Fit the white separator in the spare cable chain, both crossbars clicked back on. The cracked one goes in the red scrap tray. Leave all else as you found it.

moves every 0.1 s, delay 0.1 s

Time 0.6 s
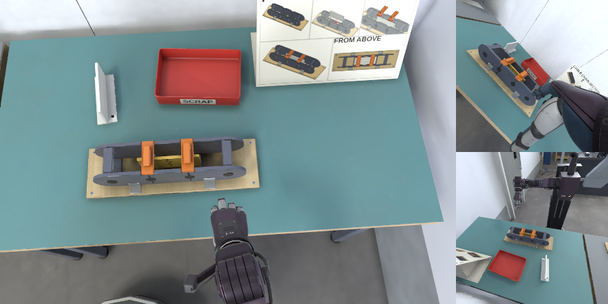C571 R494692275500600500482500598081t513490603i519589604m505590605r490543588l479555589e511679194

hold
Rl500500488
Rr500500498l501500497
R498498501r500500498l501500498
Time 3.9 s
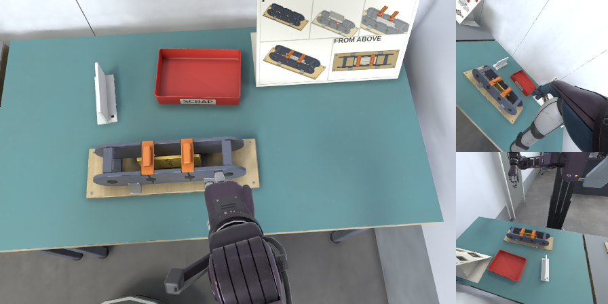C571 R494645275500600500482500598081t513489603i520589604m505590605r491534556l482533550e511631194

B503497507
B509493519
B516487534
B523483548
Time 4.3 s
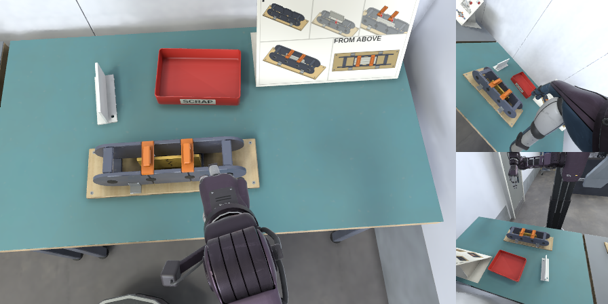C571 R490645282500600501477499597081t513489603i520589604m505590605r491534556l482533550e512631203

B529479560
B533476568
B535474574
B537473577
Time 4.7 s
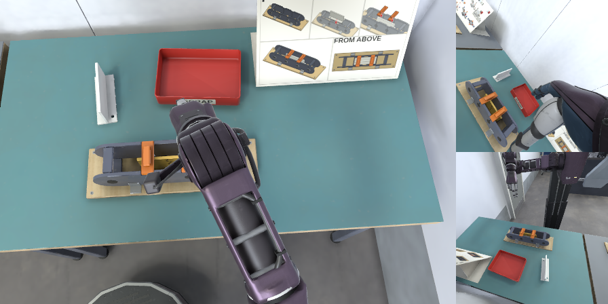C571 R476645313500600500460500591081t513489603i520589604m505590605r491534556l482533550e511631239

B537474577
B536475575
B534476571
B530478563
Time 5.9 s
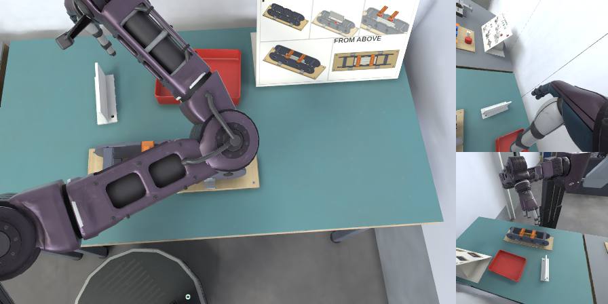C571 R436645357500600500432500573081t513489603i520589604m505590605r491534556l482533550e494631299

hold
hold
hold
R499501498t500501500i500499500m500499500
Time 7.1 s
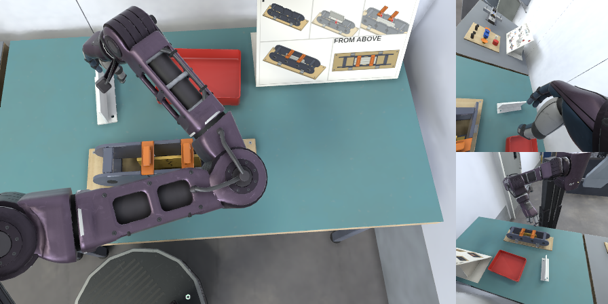C571 R440667345500600500414500551033t513516605i520561605m505563605r491534556l482533550e497643284

R507550472500481500500t500503500m500495500
R507549472500481500500t500503499m500498499
R507550472500481500500t501518495i499491498m500491497r500500498l500500499
R506550473500481499500t500506499i500496499m500497499r500500499l500499500
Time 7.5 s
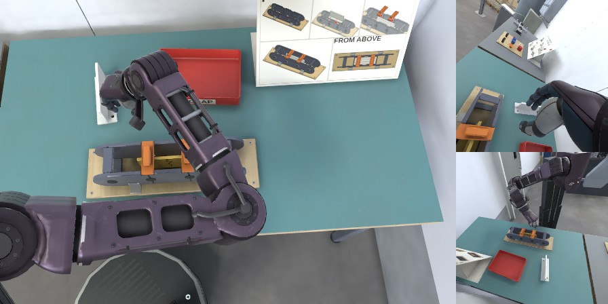C571 R442683336499600500405499531026t513520604i520558605m505559605r491534556l482533550e497648275

R506550474500481499500t500497501i500502500m500501501r500500501l500500501
R506548476500482499500r500500501
R505543480500485500500
R504538483500486500500e498506496
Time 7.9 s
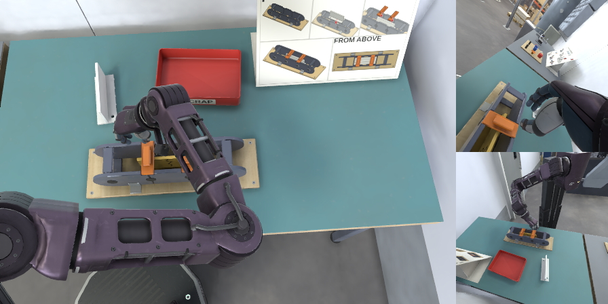C571 R445704325500600501400500506025t513521604i520558605m505558605r492534556l482533550e496654267

R502531488500489500500
R501525492500491499500
R500515497500495499500
R499506499
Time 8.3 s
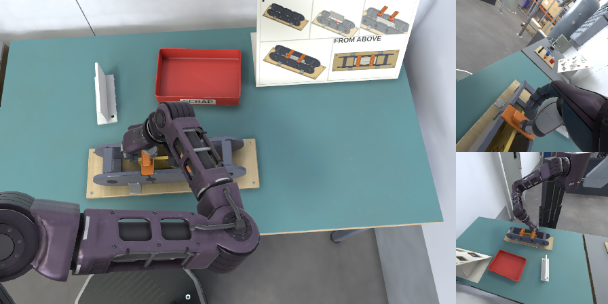C571 R447714322500600501400500494026t513520605i520559605m505558605r492534556l482533550e495656267

hold
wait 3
R498499500
R497499500
hold
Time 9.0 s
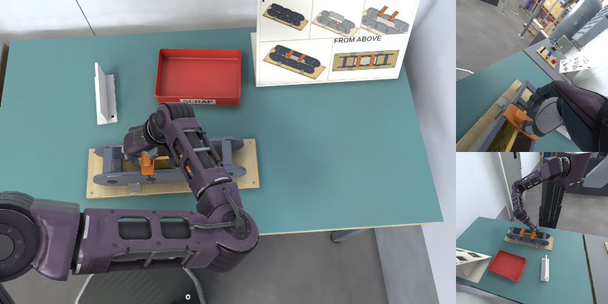C571 R446714322500600500400500493026t513520605i520559605m505558605r492534556l482533550e495656267

hold
hold
R499508501
R499515501t500506500i500496500m500495500
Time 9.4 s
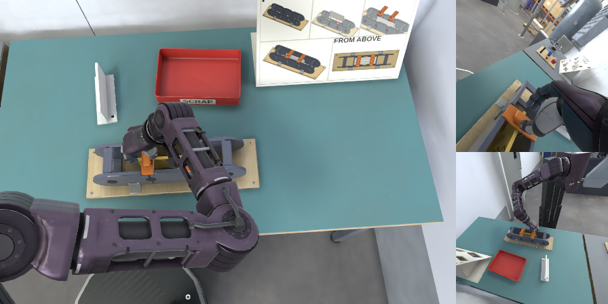C571 R446714322500600501400500493026t513520605i520559605m505558605r492534556l482533550e495656267

R499518501
R499514500i500496500m500495500
Rt500505500i500496500m500495500
Rt500502500i500496500m500495500
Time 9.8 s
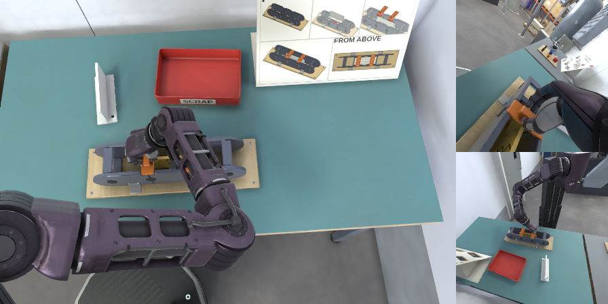C571 R446720322500600500400500493016t513525605i520554605m505553605r492534556l482533550e493659268

Rt500499500i500496500m500495500
Ri500496500m500500499
R499501500m500500499
Rt501515495i499495498m500493496r500500499l500500499
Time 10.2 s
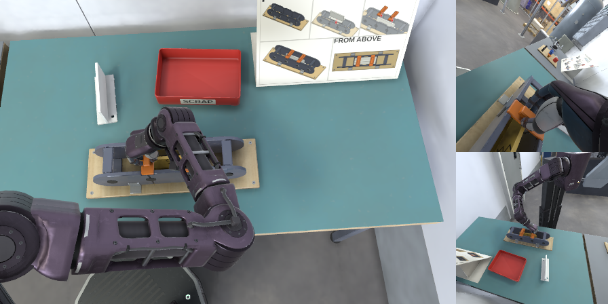C571 R446720322500600501400500493015t513524605i520551606m505551606r492534556l482533550e493659268

Rt503527489i498489495m499486494r500500497l501500498
Rt504535482i497484492m499482491
R499499500t504533484l501500498
R499498500r500500498l501500498
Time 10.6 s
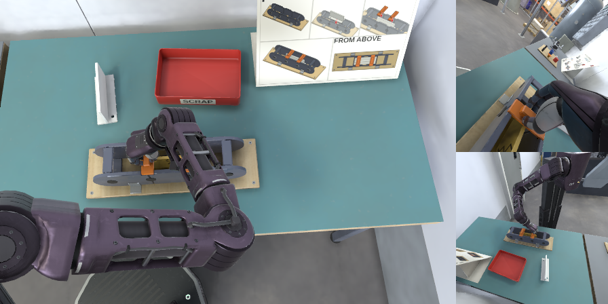C571 R446720322500600500400500493010t512527604i518550605m503550605r492534553l482533548e493659268

R499496501500500500500r500500498
R498495501r500500498l500500498
R498493501
R499494500r500500498l500500498
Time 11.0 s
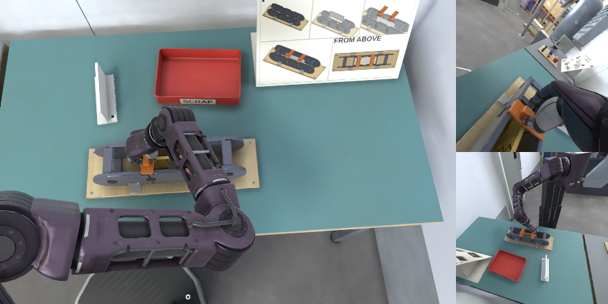C571 R446719322500600500400500493010t511528604i518550605m502550605r492534551l482533546e494658268

R499496500
hold
Rr500501498l500501498
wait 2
R497491500t504528487i500486495m502484492r500501499l500501499
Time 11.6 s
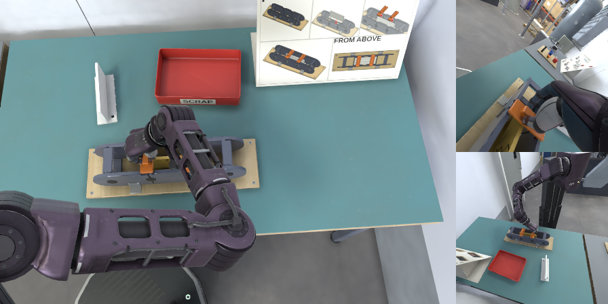C571 R446718322500600500400500493010t511528604i517550605m502550605r492534548l482534544e494658268

R495482500t503525489i500488496m502486493
R486477499t502523490i500489496m502488494
R475479498t501522491i499490496r499501499
R460482497t501520492m501489495
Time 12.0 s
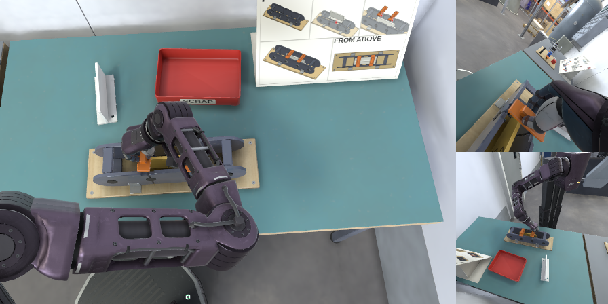C571 R445713322500600500400500493010t512527604i519550605m504550605r492535547l482535543e495656268

R449486496t500520493i499491497
R442490496t500519493i499492497m500490495r500501500
R439495496
R439501496i499493497
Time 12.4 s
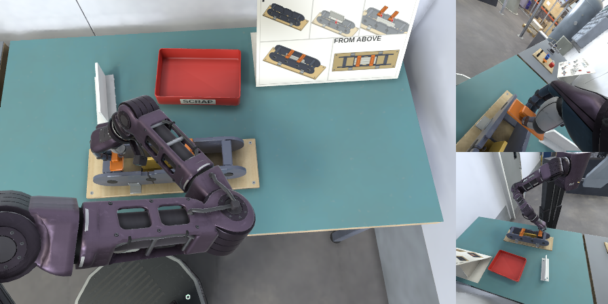C571 R425707321501600500400501493011t512526604i519550605m505550605r491536547l482535543e492659279

R439506496t501519493
R440511496i499493498
R441516496t501518494e462532526
R443522496e456538516
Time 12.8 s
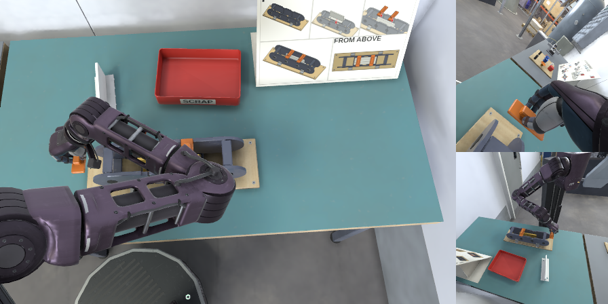C571 R403710319501600500400501493011t512527604i519550605m505550605r491536547l482535543e481667292

R446528496
R451536496
R458542497
R469545497
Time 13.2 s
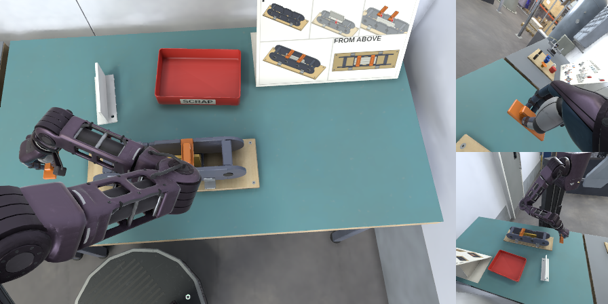C571 R386719318500600500400500493011t512526604i519550605m505550605r491536547l482535543e468678294

R479544497
R488540498
R493534498
R497525499
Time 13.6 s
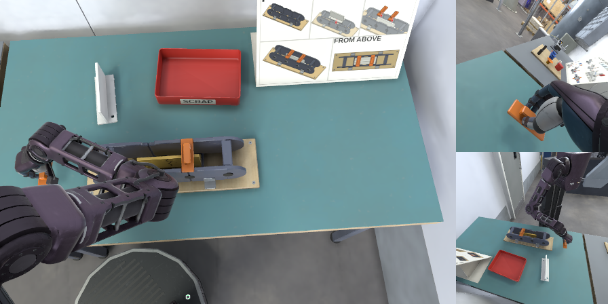C571 R377735318500600500400500493011t512526604i519550605m505550605r491536547l482535543e458685291

R499518499
hold
R499504499
hold
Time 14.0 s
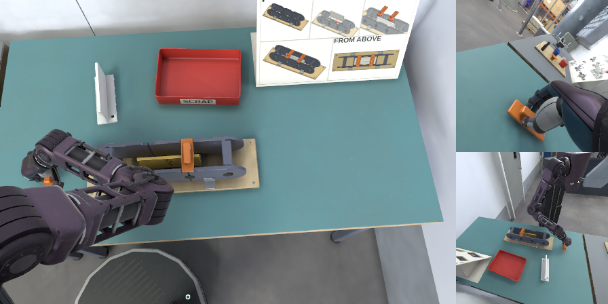C571 R376743318500600500400500493011t512526604i519550605m505550605r491536547l482535543e456687290

R499500499
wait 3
R500500499
hold
hold
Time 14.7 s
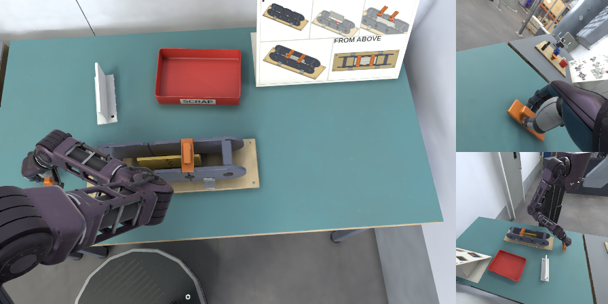C571 R376743318500600500400500493011t512526604i519550605m505550605r491536547l482535543e456687290

hold
R499499499t500509497i500497499m500495498
Rt501500500i500499500m500499500
R499498499t500498500i500502500m500502500
Rt500496500i500504500m500504500
R500498500t500494500i500508500m500508500r500500501l500500501
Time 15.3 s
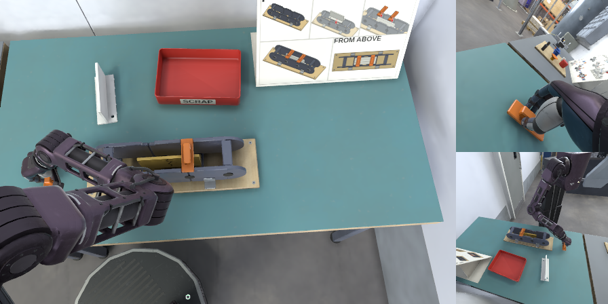C571 R376743317500600500400500493014t512524605i519551605m505551606r491536547l482535543e456687290

R500497500t500495500m500507500r500498505l500498504e500501498
R500488499t501498500r500499503l500499503
R501477499i501501500r500498505l501499505
R508464500m501500500r500499504
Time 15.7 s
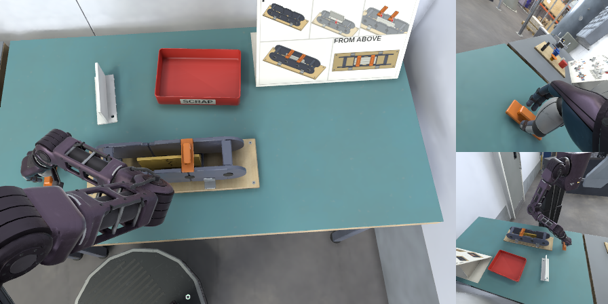C571 R376741317500600500400500493027t512519605i519558605m505558605r491535550l481534545e456687289

R518457501r500499504l501499503
R531456502
R543460502l500500501e543469503
R552465503r500500501l500500501
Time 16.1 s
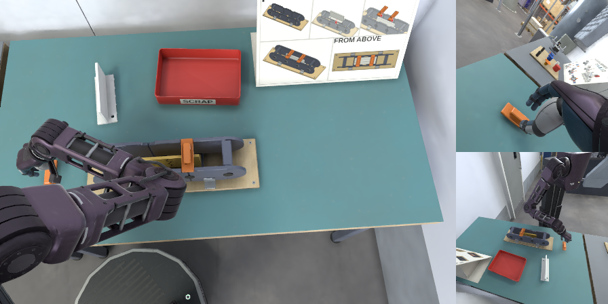C571 R384725318500600501400500493026t513520605i520558605m506559605r492534555l482533549e469678292

R556471503
R557476503e547455488
R559480503e542457480
R561484504e535463472
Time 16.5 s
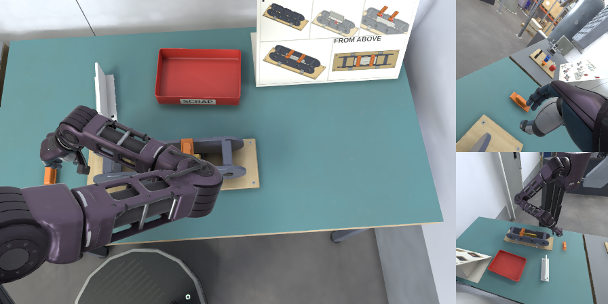C571 R406714319500600500400500493026t513520605i520558605m506559605r492534555l482533550e487662288

R561487504e527472466
R562490505e517487459
R563492505e512493460
R564495505
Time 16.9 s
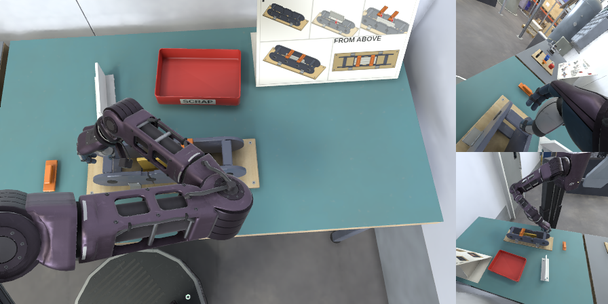C571 R428709321499600500400499493026t513520605i520558605m506559605r492534556l482533550e495655274

R564497504
R563500504
R560503504e506487488
R555507504e505488495
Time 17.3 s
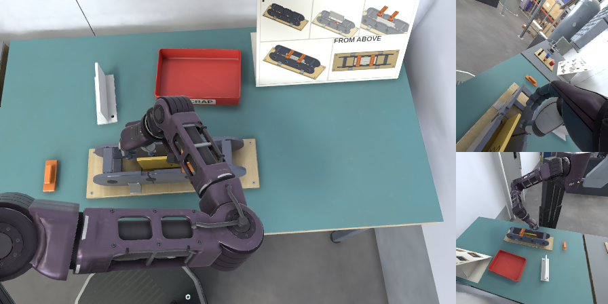C571 R452708322499600500400499493026t513520605i520558605m506559605r492534556l482533550e497651265

R546510504
R535514503
R523515502
R511512500
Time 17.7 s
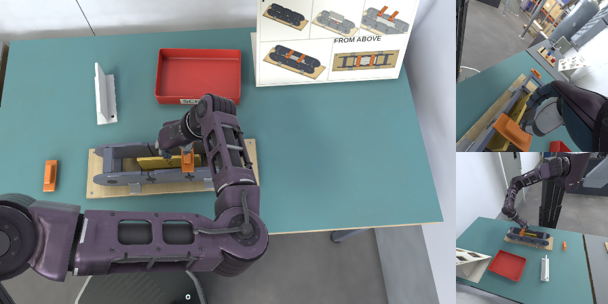C571 R469712324499600500400499493026t513520605i520558605m506559605r492534556l482533550e498650265

R503505500
hold
hold
hold
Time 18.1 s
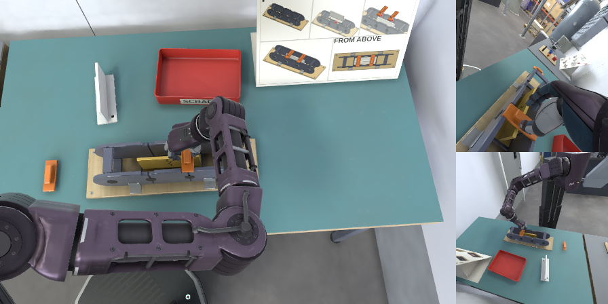C571 R471714324500600500400500493026t513520605i520558605m506559605r492534556l482533550e497651265

hold
hold
R498500501
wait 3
R498507500
R498514499t500505500i500495500m500495500
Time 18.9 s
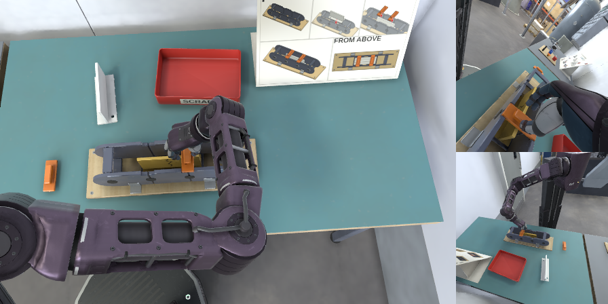C571 R471714324500600500400500493026t513520605i520558605m506559605r492534556l482533550e497651266

R499517499
R499513500t500505500i500495500m500494500
R499508500t500505500i500495500m500494500
Rt500505500i500495500m500494500
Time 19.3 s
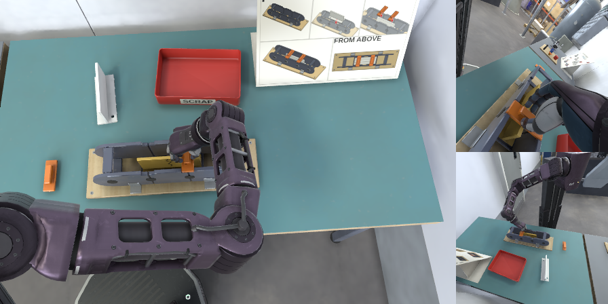C571 R471720324500600500400500493017t513524605i520554605m506554605r492534556l482533550e496653266

Rt500499500i500495500m500499500
Rt500507498i499497499m499496498
Rt502521492i498491496m499490495r500500498l500500498
R499500500t504533484i497486493m499485492
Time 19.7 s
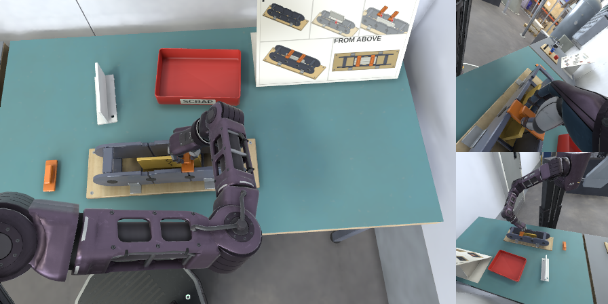C571 R471720324500600500400500493012t513526604i520551605m505551605r492534555l482533550e496654266

Rt505534483i497484493m499483491r500500497l501500498
Ri497483493l501501498
R498499500r500500498
R498498500r500500498l500500498
R498496500r500500498l500500498
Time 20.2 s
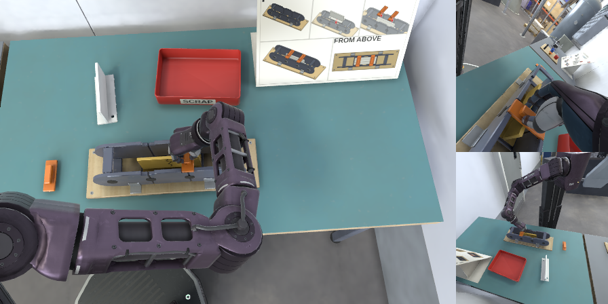C571 R471720324500600500400500493010t513527604i520550605m505550605r492534552l482534547e496654266

R498495500
R498493500r500500498l500500498
R498492500
hold
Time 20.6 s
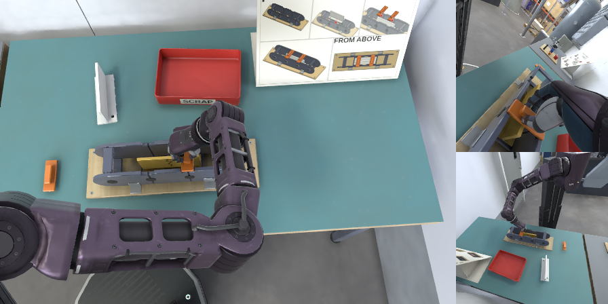C571 R471718324500600500400500493010t513528604i520550605m506550605r492534549l482533544e496653266

R499498500r500501498l500501499
hold
hold
hold
